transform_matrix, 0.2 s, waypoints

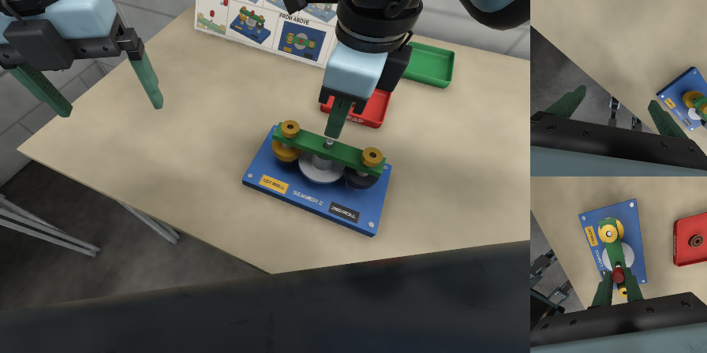R 423 -138 155, 0 -1 -100, 85 -53 1, 21. L 469 165 185, 0 0 -100, 0 -100 0, 110. Camera 201 -8 408, 50 -6 -86, -13 -99 0
right matrix: 0.535 0.845 0.000 0.423 0.845 -0.535 -0.010 -0.138 -0.008 0.005 -1.000 0.155; gripper: 0.021
left matrix: 1.000 0.001 -0.001 0.469 0.001 -1.000 0.000 0.165 -0.001 0.000 -1.000 0.185; gripper: 0.110

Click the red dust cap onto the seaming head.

right matrix: 0.535 0.845 0.000 0.423 0.845 -0.535 -0.009 -0.137 -0.008 0.005 -1.000 0.143; gripper: 0.010
left matrix: 1.000 0.001 0.000 0.469 0.001 -1.000 0.000 0.164 0.000 0.000 -1.000 0.185
